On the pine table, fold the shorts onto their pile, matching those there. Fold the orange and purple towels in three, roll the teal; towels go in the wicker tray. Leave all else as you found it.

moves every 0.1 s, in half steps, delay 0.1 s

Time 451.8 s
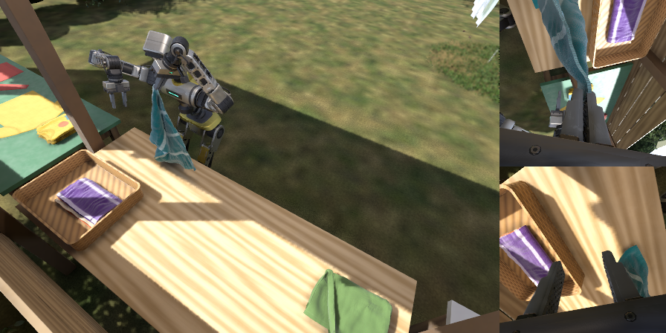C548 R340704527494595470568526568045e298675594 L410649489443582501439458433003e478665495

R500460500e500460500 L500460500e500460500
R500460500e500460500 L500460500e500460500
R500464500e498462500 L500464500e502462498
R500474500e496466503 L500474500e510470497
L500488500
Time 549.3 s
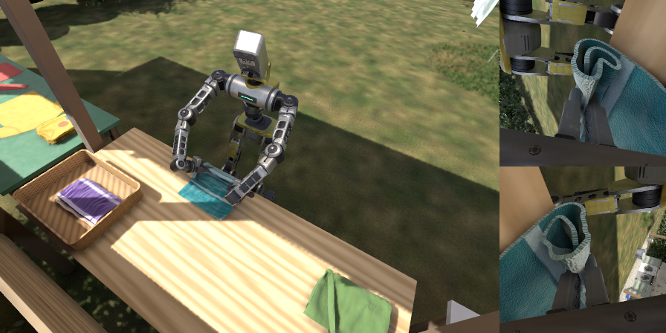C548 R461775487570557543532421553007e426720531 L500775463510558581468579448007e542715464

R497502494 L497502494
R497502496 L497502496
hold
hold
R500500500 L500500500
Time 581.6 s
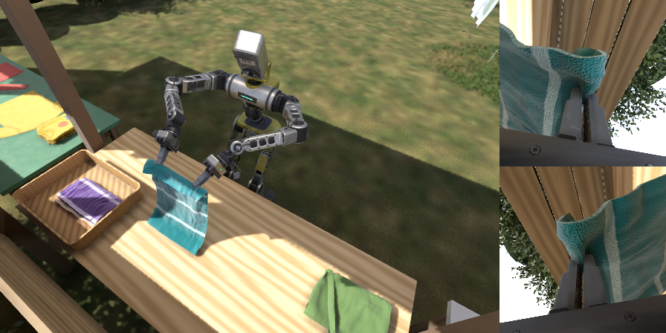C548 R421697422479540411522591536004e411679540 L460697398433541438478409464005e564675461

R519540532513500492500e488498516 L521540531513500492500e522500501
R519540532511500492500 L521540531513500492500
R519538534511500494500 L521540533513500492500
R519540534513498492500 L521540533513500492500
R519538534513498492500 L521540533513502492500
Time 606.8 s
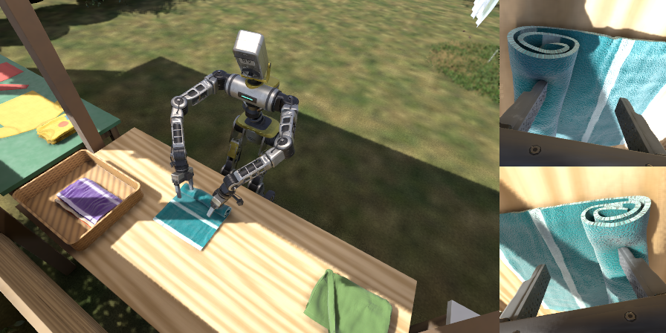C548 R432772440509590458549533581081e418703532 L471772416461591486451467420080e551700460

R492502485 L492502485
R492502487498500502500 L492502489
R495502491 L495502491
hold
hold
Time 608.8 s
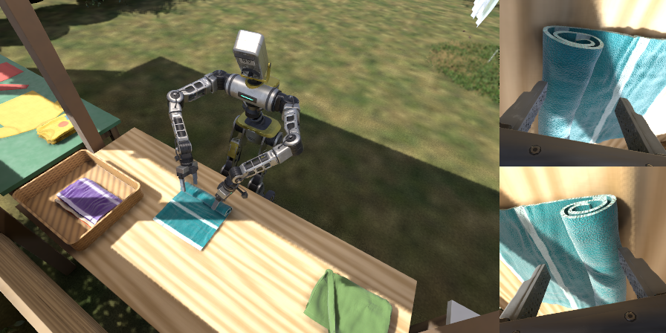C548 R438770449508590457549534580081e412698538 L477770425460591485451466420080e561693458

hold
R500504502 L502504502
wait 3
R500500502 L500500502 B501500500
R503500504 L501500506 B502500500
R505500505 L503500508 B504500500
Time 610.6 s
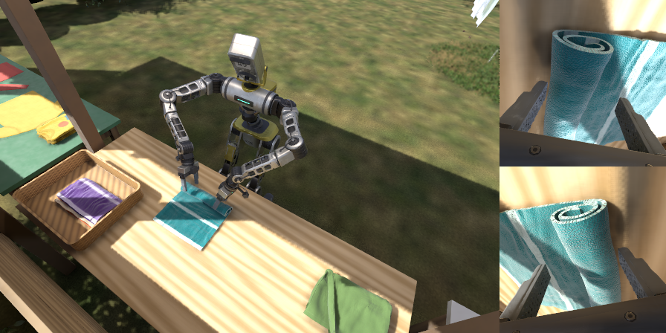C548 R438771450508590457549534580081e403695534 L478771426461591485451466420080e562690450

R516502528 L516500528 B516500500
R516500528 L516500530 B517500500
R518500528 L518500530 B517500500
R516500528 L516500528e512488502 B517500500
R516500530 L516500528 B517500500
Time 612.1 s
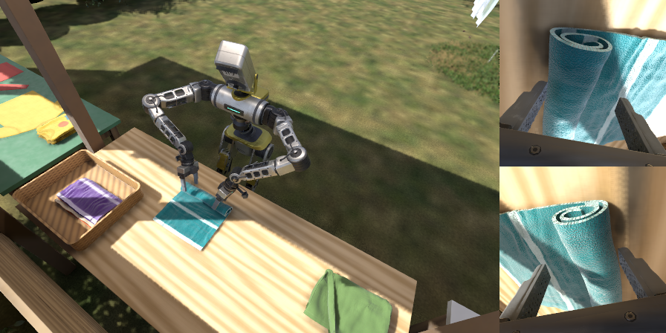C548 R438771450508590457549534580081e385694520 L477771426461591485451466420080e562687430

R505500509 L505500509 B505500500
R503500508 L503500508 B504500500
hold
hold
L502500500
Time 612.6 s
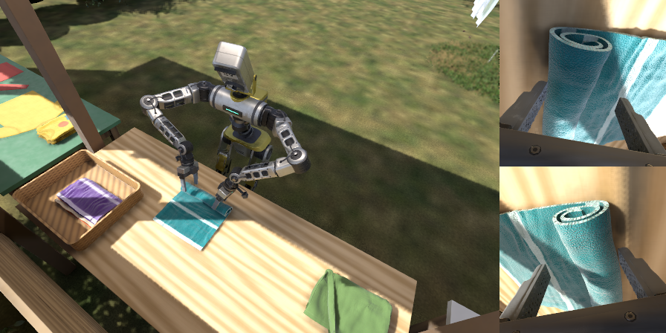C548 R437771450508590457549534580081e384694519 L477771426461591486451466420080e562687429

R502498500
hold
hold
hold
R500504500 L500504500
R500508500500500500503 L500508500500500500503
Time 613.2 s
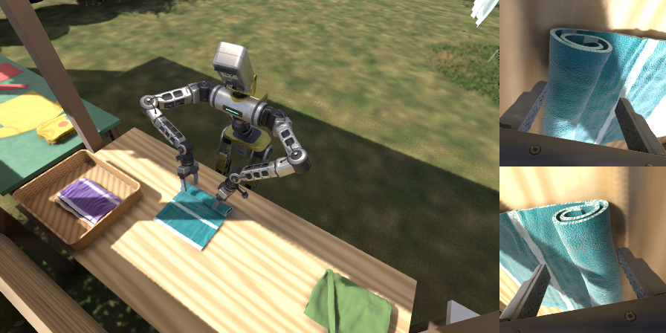C548 R438771450508590457549534580081e384694519 L477771426461591485451466420080e562687429

R502514500502500500500 L500514500502500500500
R502518498502500498500 L500518500
R500522498 L500522500502500498500
R500524500 L500522500
R500520498 L500520498
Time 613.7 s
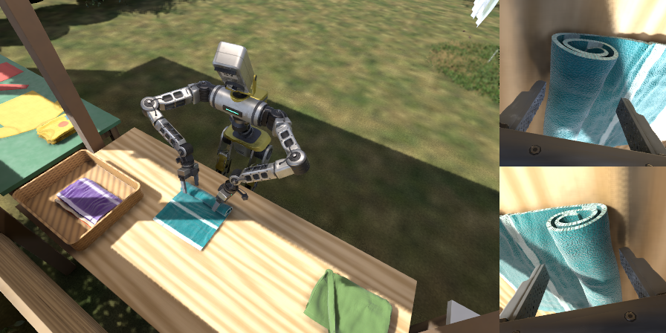C548 R438775450509590458549533580084e385698518 L477775426461591487450467420083e561690428

R497516494 L499516494
R492508489 L494508489
R490500483 L490500483
R487492480 L488492484
R489486481 L490486483
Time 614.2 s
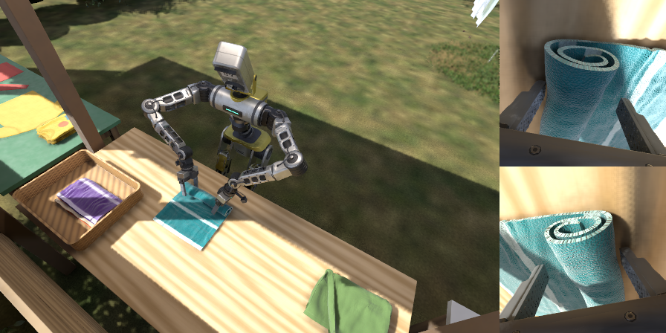C548 R437778448509590458549533581084e385699517 L476778424462591487450467420083e559691428

R492484485 L492484487
R492484487 L492482487498498502500
R492482487 L492482485
R492482487498500502500 L492482487
R492484487 L490484487
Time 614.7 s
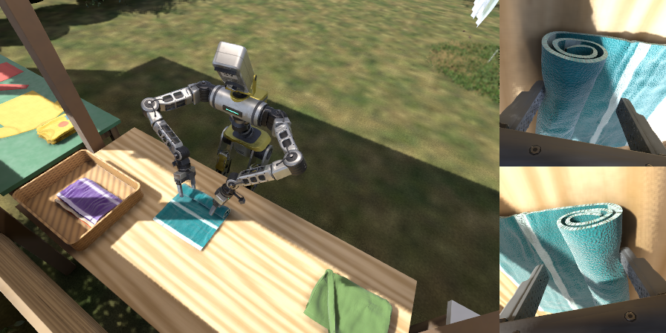C548 R434774444509590458549533580084e386696517 L474774420461591486451466419083e558689428

R492486487 L490486485
R490490483 L490490483498500500500
R489492481 L490492483e492490499
R489494481498500500500 L489494481
R487496482e501494494 L489496479
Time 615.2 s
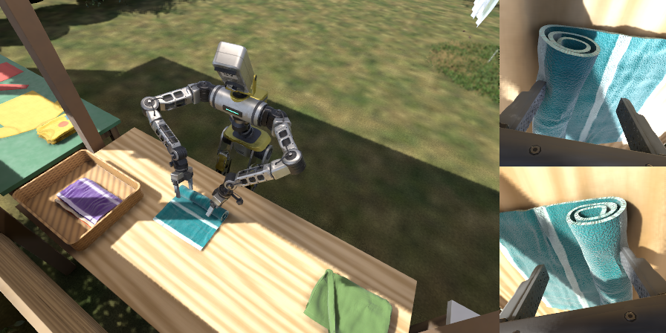C548 R431770439508590457549534580084e386694516 L471770415461591485451465420083e556687428

R487498482e505496491 L489500481
R487498480e505496493 L489500481498500502500
R489500481498500500500 L489500479
R489500481 L487500482
R489500481 L487500482498500500500
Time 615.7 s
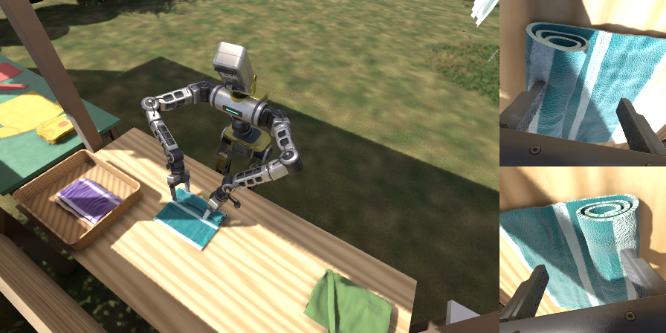C548 R428770434508589456549535580084e387694514 L468770410460590484452465420083e553688427

R487500480 L487500480
R487502482498500502500 L489500479
R489502481 L489502481
R489502481 L489502481498500500500
R487502482498500500500 L487502482
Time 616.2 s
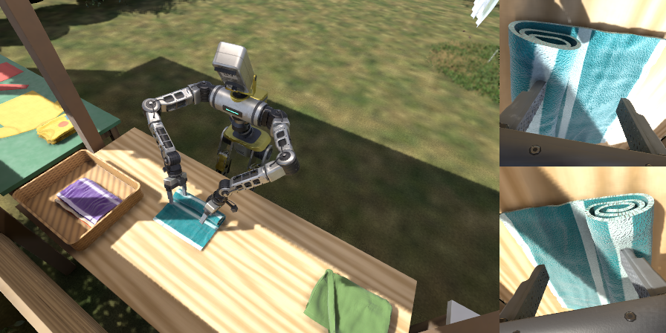C548 R425770429507589455549536579084e389695512 L464770405460590484452464420083e550689427

R487502482 L489502481
R490502483 L490502483
R494502487 L492502487
R495502491 L495502491498500502500
hold
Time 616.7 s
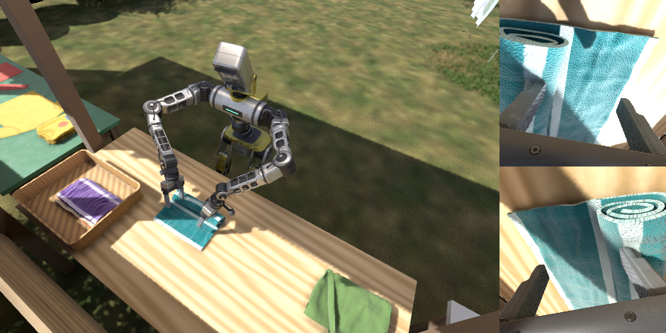C548 R423771425507589454548537579084e390696511 L462771401459590483452463421083e547691427

hold
hold
R500492500 L500492500e498490500
R500482502 L500482502e502480502
R503470508 L503470508e506480501
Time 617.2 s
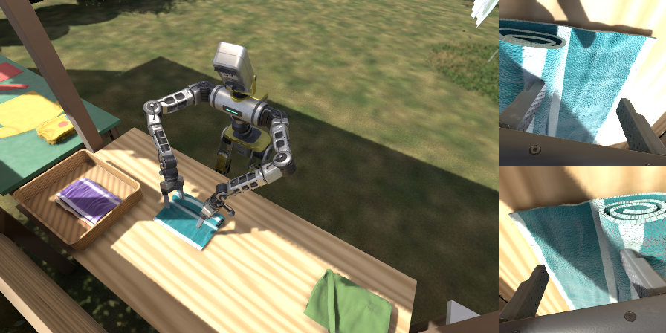C548 R422770424507589454548537579084e390696511 L462770400459589482452462421083e547690427

R508468513 L508468513
R515472522 L515474524
R521484533 L521482533
R524494541e488484518 L524492541
R524502541 L526502541
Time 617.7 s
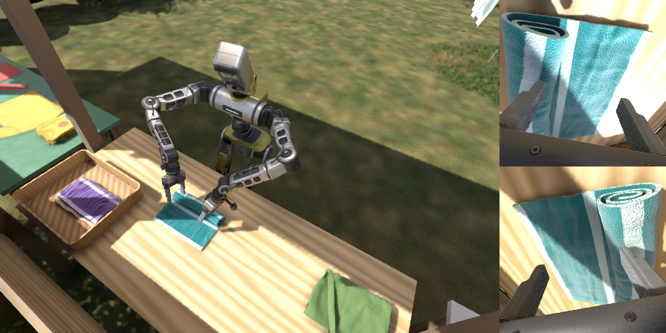C548 R426763430507589454548537579084e387691515 L465763406459589482452462421083e554685428

R523512537 L523512537
R518518530 L518518530
R513520522 L513520522e502502500
R510516515 L508518515
R507510507500500500500 L503510510
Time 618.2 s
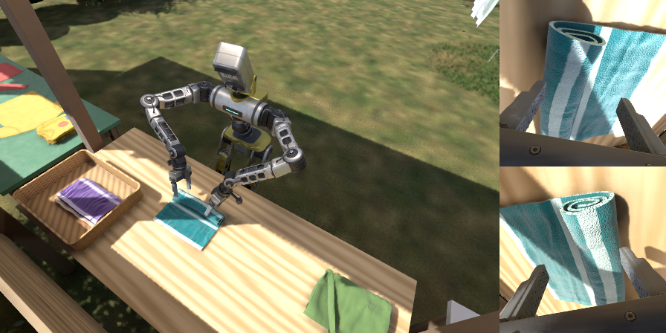C548 R431766438507589454549537579084e386692516 L470766414459589482452462421083e557685428

hold
R500500500 L500500500
hold
hold
R498504498 L500504498
R498508498500500500503 L500508498500500500503
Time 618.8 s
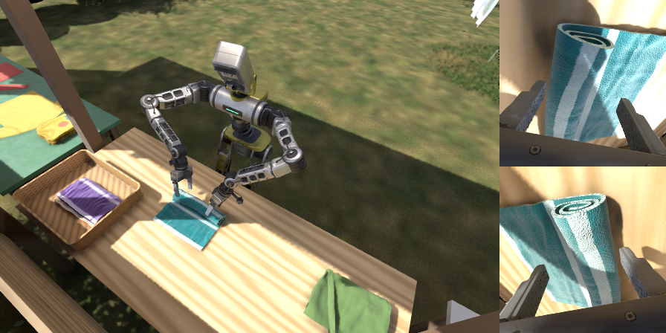C548 R431768439507589454549537579084e386692516 L471768415459589482452462421083e557686428

R498516498 L497514496
R499520496 L497520496
R497524496 L497524496
R497524496 L497526496
R497526496 L497526496
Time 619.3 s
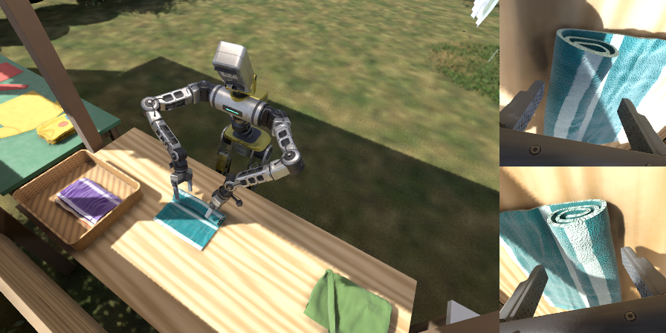C548 R431773438506589454549537579087e386695515 L470773414459589482452462421086e556689427

R497526496 L497526496
R495520493 L495518491
R492510487 L492510487
R492500483 L490498483
R489490481498500500500 L490490483
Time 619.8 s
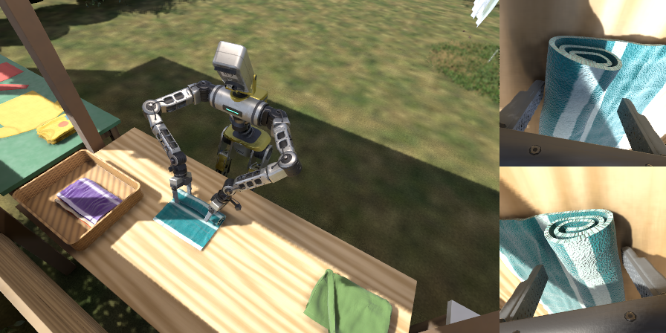C548 R429777435507589454549537579087e388698514 L468777411459589482452462421086e553691427

R489484481 L489484481
R490482483 L490482483
R490482485 L492482485498500500500
R490480485498500502500 L492482485
R492480485 L492482483
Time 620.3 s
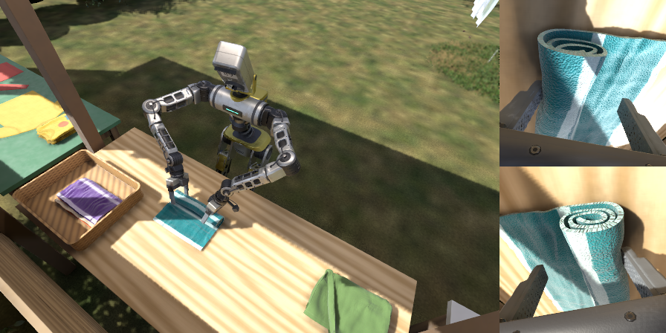C548 R426773431506588453548538579087e388696513 L466772407459589482452461421086e551689427

R490482483 L490482483
R487486482 L490486483e488492500
R487490482e507490491 L487488482498500502500e488492500
R489494479 L487492480
R489494477498500500500 L487494478
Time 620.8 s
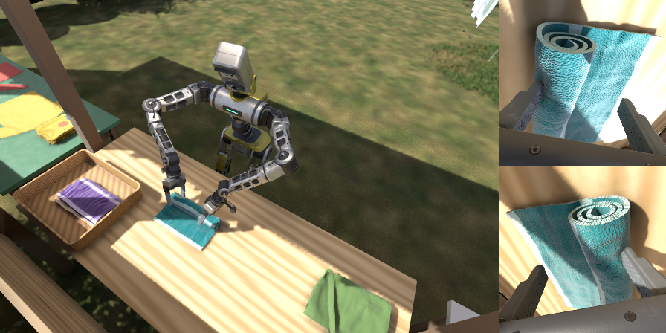C548 R424769427506588453548539579087e389694512 L463769403458589481452461421086e549688427

R487498478 L487500478
R485498478498500502500 L487500478498500500500
R487500478 L487500478
R487500480 L487498478
R485500480498500500500 L487500478498500500500
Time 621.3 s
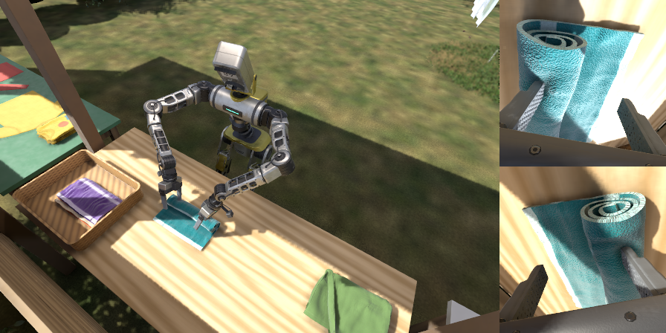C548 R420769420505588452548540578087e391695509 L459768396458588481452460422086e545690427

R487500478 L487502478
R487502478 L487502478
R487504478 L487502478498500502500
R485504478498500500500 L487504480
R487504480 L487504480
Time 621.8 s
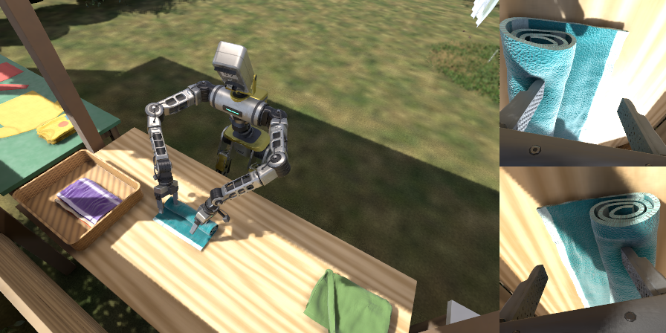C548 R416769414505587451548541578087e394698506 L456769390457588479453459422086e541693427

R487504480498500502500 L487504480
R487506482 L489506481498500500500
R492506485 L492506485
R495504491 L492504489
R495502495
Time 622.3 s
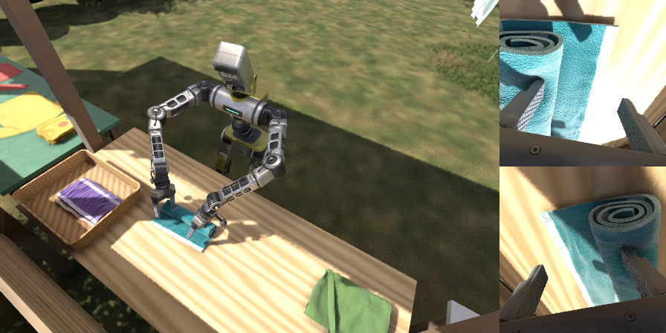C548 R414770410504587451547542578087e396700504 L453770386457588479453458423086e537696427

hold
R500502498
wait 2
R500496498 L500494498
R498486498 L500486498e498486498
R498474498 L500474498
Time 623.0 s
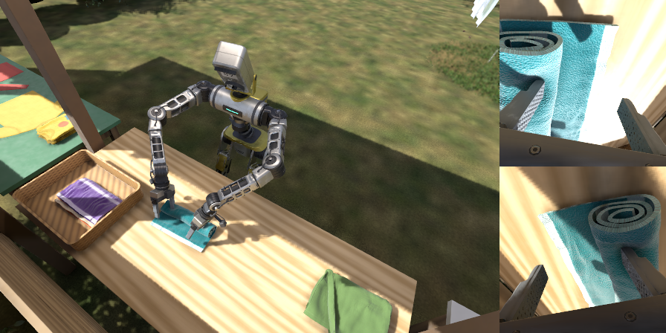C548 R414769410504587451547542578087e396699504 L453769386457588479453458423086e537694427

R500466500e495474505 L500466502
R508466511 L508466511
R515472524 L515472524
R521484535 L521484535
R524494539 L524496539
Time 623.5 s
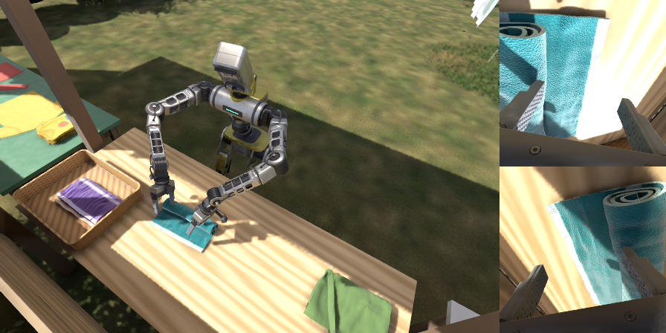C548 R416762413504587450547542577087e393693507 L455762389457587478453458423086e543689427

R526502541 L524502541
R524506539 L524504541e527482502
R521512535 L521512535e523486503
R518518530 L518518530
R515520522 L513520522
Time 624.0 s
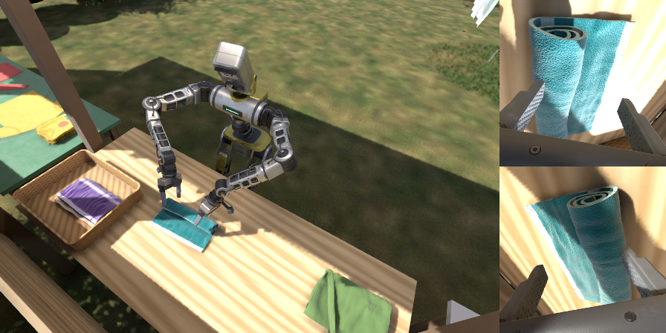C548 R422763423504587450547542577087e389692512 L461763399457587478453457423086e549686427

R510516517e498498502 L508516515
R505510509 L505512509
hold
hold
hold
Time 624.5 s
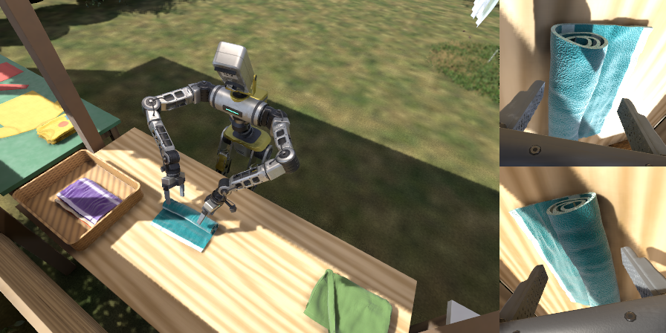C548 R424766426504587450547542577087e389692512 L463766402457587478453458423086e550686427

R497504496 L500502498
R497508494498500500500 L500506498
R495512491 L498512498498500502500
R492516489498500502500 L498516498
R492520489498500502500 L497520496498500500500
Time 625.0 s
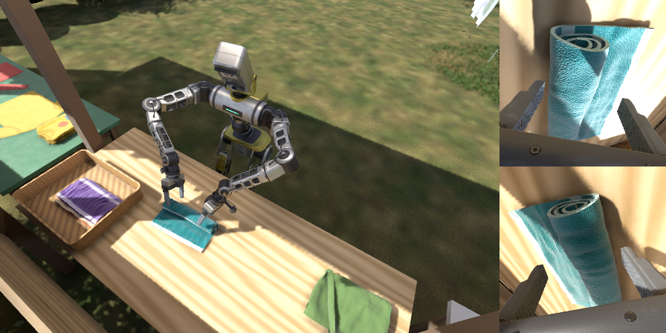C548 R422768424503586449547543577087e389693511 L463768402456587478453457423086e550688427

R492522489 L497522494498500500500
R494522489496500501500 L497522496496500503500
R495522491 L497522496
R497524494 L497524496
R495522495 L497524494
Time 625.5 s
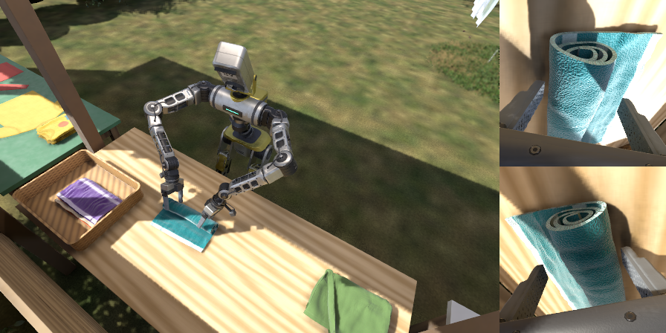C548 R421774422503585448547545576087e390697510 L462774401455586476454455424086e548690427

R493516491500500502500 L494514489
R490502485 L490502483498500500500
R489490479498500500500 L489490481
R491484481496500501500 L490484483498500500500
R490478485 L490478485
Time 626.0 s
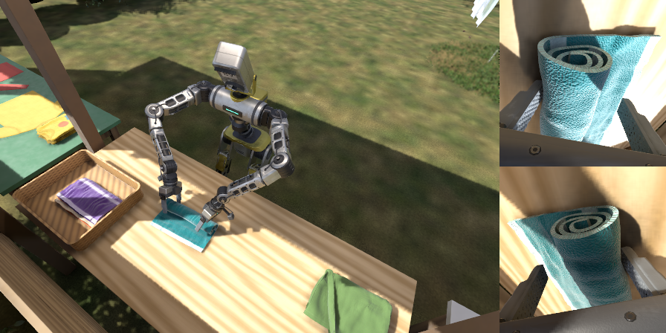C548 R419775418502585447546546576087e392699508 L460775397455586475454454424086e546692427

R490478485 L490478487498500502500e494484501
R492478485 L492478485e496488501
R492480485498500502500 L492480485e496492501
R490482485 L492484485498500500500
R490486483498500502500 L490484483
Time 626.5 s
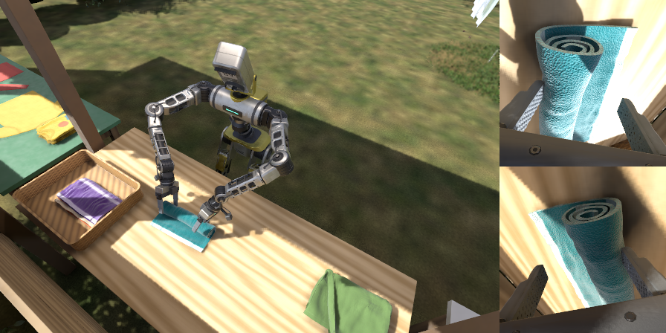C548 R416769414501584446546548575087e393697507 L457769393454585474454452425086e544690427

R487488480 L487488480498500502500
R487492480496500501500 L487492478498500502500
R487494478e509498491 L487496480498500500500
R487498478 L487496478496500501500
R487498478498500502500 L487498478496500503500
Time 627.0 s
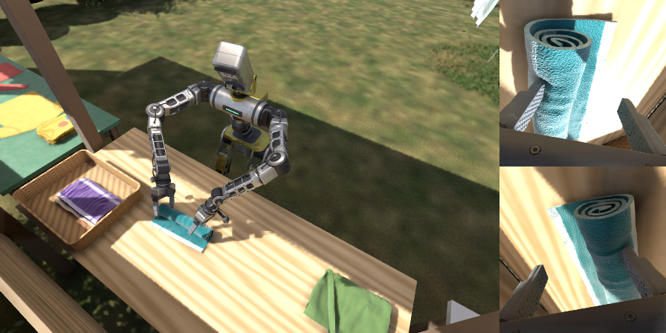C548 R413767409501583444545549574087e395697505 L454767388453584472455450426086e541691427

R487500480496500503500 L487500478
R487498478 L487500478498500502500
R487500478498500502500 L487498478
R487500478498500502500 L487500478496500501500
R485500478 L487502478496500501500
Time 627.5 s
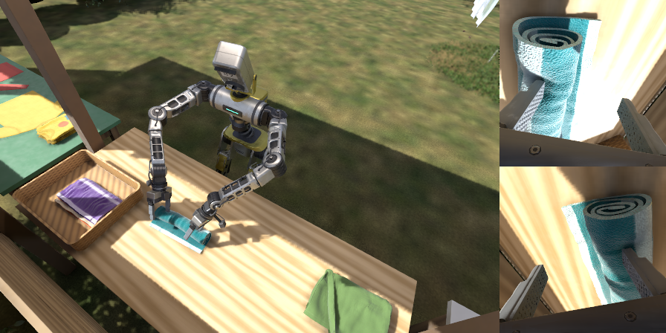C548 R410767403499582443544551573087e397699503 L451767382452583471455449427086e538694427

R485502478496500501500 L485502478
R487504478496500503500 L487502478498500502500
R487502478 L487502480
R489502479498500502500 L489502479496500503500
R490502485 L490502485
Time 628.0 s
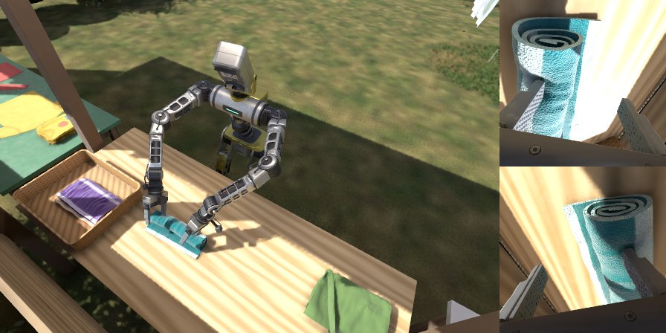C548 R406767397498581441544554572087e403703499 L447767376451581469456446428086e532698428

R495500491 L492500489
R497500494498500500500
hold
hold
hold
R498492500500500500497 L500492498498500500500
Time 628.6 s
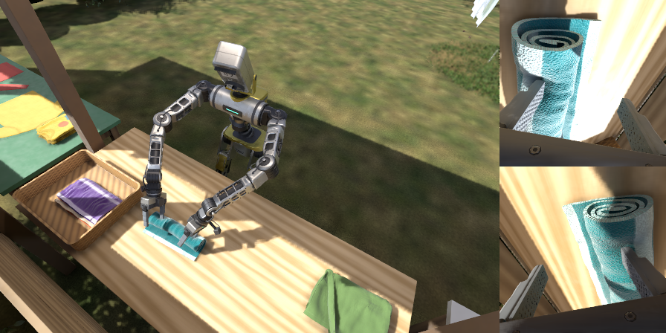C548 R405767396498580440544555572087e404704498 L446767375450581469456446428086e531699428

R498482500498500502500 L500482498498500500497
R500472502 L502472500498500502500e508474497
R503466506496500503500e483468510 L505466505496500503500e515466494
R510468517 L511470519e526468496
R518476530496500501496 L516478530496500503496
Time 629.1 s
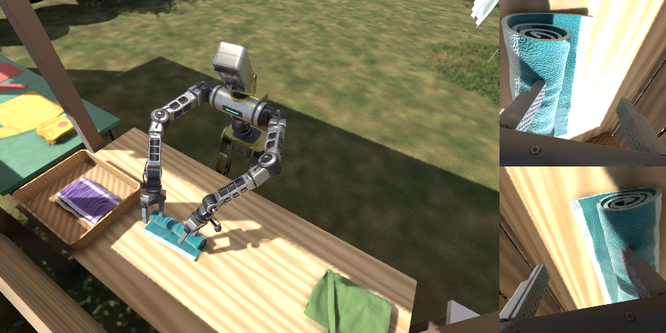C548 R405761397497579439543557570084e401700499 L446761375449580467457443430083e533694427

R522492539 L523490537
R524500541498500500500 L524498541
R526506539498500502500 L524504541498500500500
R525506537498500502497 L524508539498500500497
R523514535 L521516535
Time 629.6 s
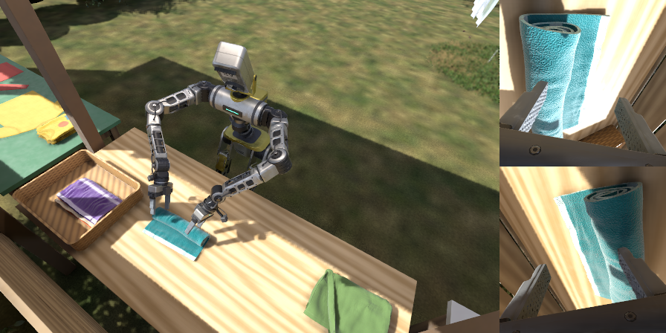C548 R412760407496577437542559569077e394693506 L452760386448578465458441431076e542688427

R516520530 L518522528e514498500
R513522520 L513520520
R508518513 L508516513
R505510507 L503510508
hold
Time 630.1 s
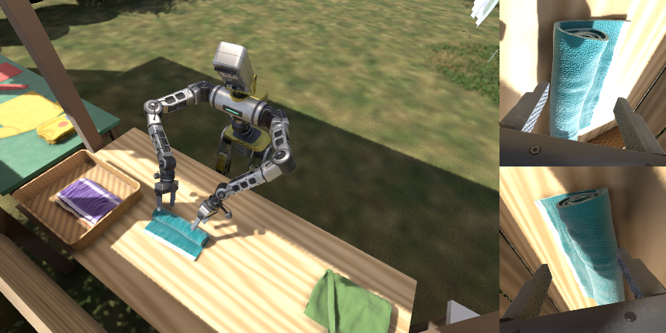C548 R415764413496577437542559569077e391694509 L456764391448578465458441431076e546688427

R500500500
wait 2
R500504498 L500504498
R497508496502500498503 L497508496502500500503
R495512493 L495512493
R495514491502500498503 L492516489502500498500
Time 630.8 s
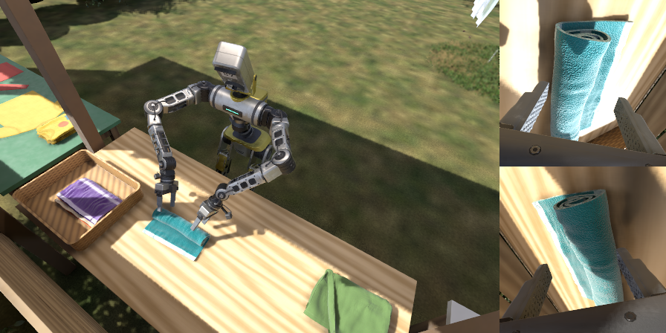C548 R415765412496578437543558569080e392695508 L456765391448579466458442431079e545688427

R495518491504500497500 L494520489504500497500
R495522491504500499503 L494520489504500497504
R495522491504500499500e514506484 L494520489504500497500
R495522491504500497500 L495522491504500497500
R493522491 L495524493
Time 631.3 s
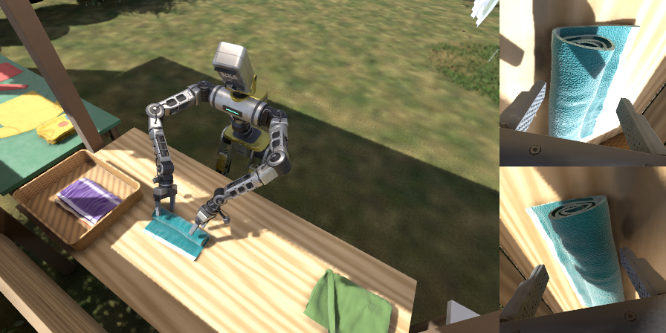C548 R413771410497580440543555571084e395697505 L454771388450581468456445429083e541692427

R495526495504500497500 L495524493502500500500
R495520493 L495520491502500500500
R495510491502500500497 L494512489502500500500
R495506491 L495506491
R495502491 L495502491
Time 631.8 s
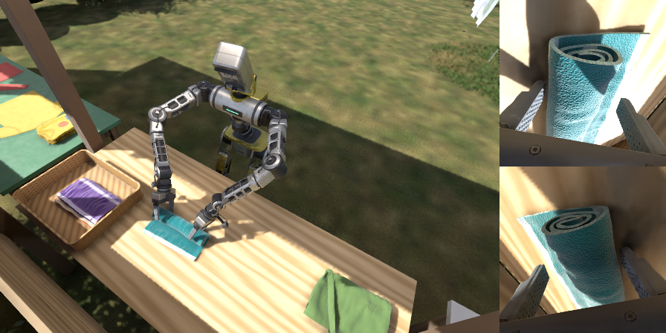C548 R412775408498581442544553572081e397701503 L453775386451582470456447428083e538696427

hold
R497500496
hold
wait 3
R502502502500500500495 L500504500500500500495
R503504504 L502506502e498496500
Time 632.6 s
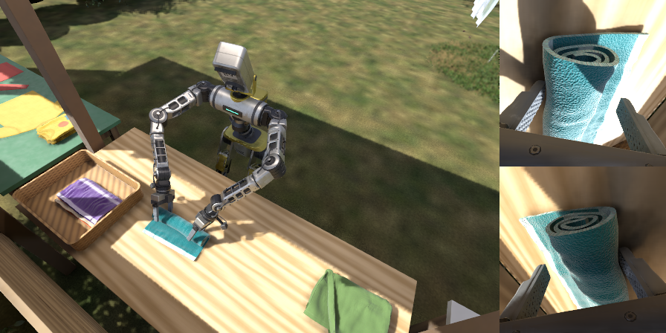C548 R411776407498581442544553572081e397701503 L452775385451582470456447428083e537696427

R503506506500500500495 L503506504500500500495
R503506506 L503506506
R503504506500500500495 L503504506500500500495
R503504504 L503506506
L500502502500500500496
